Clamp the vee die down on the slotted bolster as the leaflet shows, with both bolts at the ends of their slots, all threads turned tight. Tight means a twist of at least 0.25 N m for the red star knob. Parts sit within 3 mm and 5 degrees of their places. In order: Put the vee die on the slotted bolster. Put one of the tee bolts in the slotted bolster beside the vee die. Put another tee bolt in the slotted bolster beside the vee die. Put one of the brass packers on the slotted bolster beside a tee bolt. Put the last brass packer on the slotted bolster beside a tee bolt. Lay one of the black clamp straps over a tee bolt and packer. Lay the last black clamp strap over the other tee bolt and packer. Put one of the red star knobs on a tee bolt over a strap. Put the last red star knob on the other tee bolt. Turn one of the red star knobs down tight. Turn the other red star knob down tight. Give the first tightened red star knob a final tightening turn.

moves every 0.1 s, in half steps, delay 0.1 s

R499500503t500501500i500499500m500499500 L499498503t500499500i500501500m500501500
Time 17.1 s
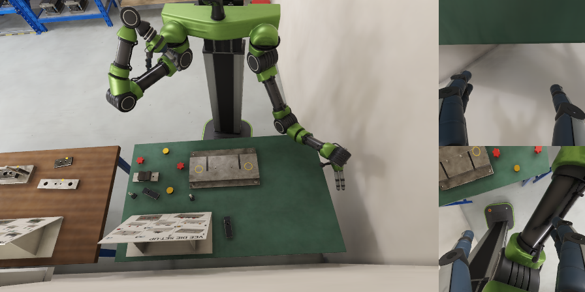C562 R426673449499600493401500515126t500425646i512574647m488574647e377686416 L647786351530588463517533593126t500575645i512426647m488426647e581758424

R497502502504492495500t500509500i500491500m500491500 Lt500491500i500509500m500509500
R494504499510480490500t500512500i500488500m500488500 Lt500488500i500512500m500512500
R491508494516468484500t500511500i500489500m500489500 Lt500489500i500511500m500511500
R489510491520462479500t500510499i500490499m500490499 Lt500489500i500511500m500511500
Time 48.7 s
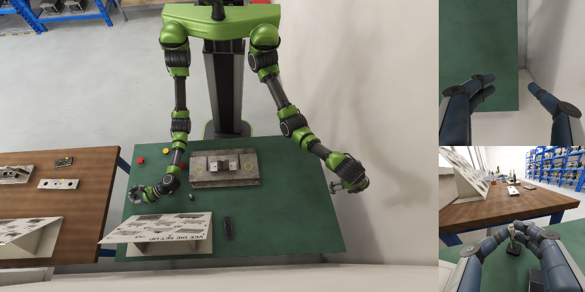C562 R370770327404524513514500599004t500489645i512509647m488510647e431756424 L625742319500600500600500490054t500536646i512466647m488466647e578720395

R570424528499492503500
R601434542499490503500
R618450553499488503500
R627466559499486503500
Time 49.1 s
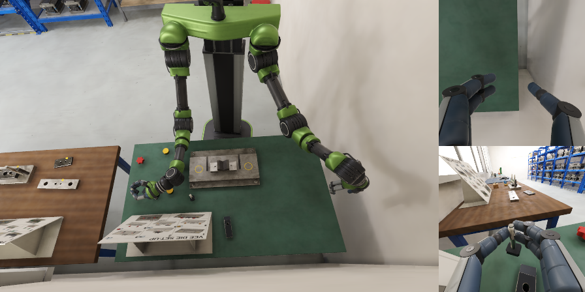C562 R378759330403524510510500599004t500489645i512509647m488510647e435760428 L625742319500600500600500490054t500536646i512466647m488466647e578720395

R631476563499486503500
R630482566501486502500
R631486568500486500500
R629488569500484500500
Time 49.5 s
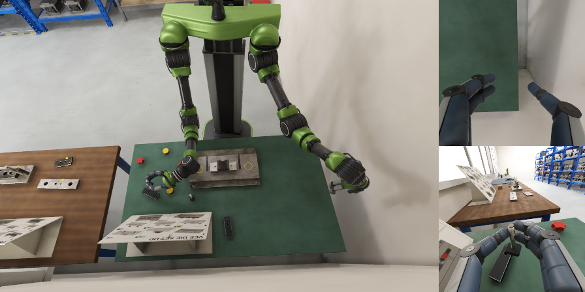C562 R400755340403523502502501600004t500489645i512509647m488510647e443768439 L625742319500600500600500490054t500536646i512466647m488466647e578720395

R631490571500484500500
R629490572501484502500
R630490573501484502500
R628490575500484500500
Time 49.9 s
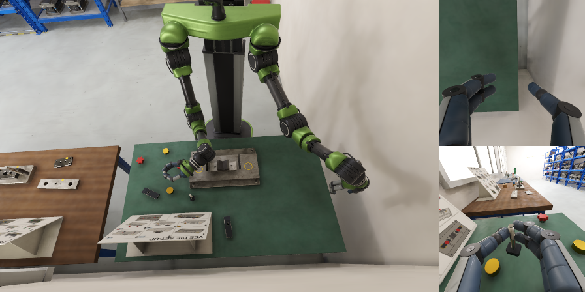C562 R421753350403523492492501600004t500489645i512509647m488510647e449773449 L625742319500600500600500490054t500536646i512466647m488466647e578720395

R628490575502482499500
R627490576502482499500
R627490576500482500500
R627492576500482500500
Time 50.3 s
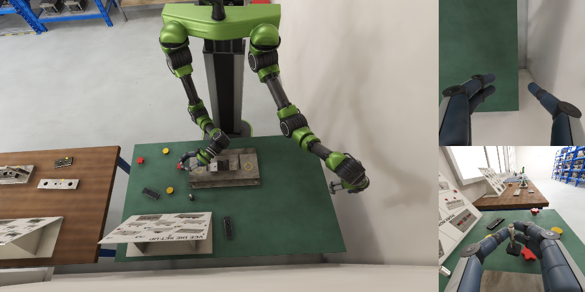C562 R442751362404523482482500598004t500489645i512509647m488510647e454775458 L625742319500600500600500490054t500536646i512466647m488466647e578720395

R628492575500482500500
R628492575500482500500
R630494573502482499500
R631496571502480499500
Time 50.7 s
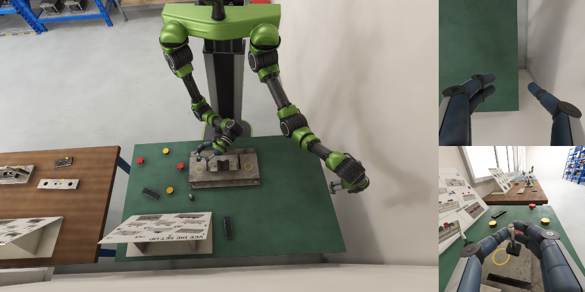C562 R463750373407523472471500596004t500489645i512509647m488510647e459776464 L625742319500600500600500490054t500536646i512466647m488466647e578720395

R632498565500480500500
R633502560500478500500
R634508554499478498500
R636518547501478497500
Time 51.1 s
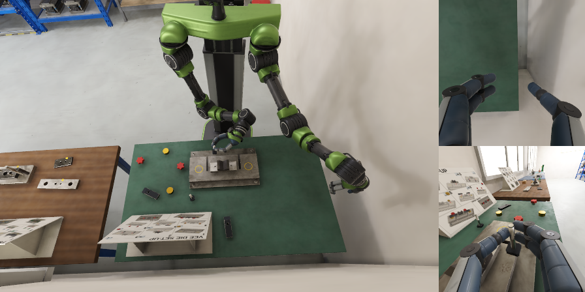C562 R484750384411523462460500592004t500489645i512509647m488510647e465776468 L625742320500600500600500490054t500536646i512466647m488466647e578720395

R632532541501480497500t500508497m500490496
R617546529499482498500
R594558521499484498500
R559562513
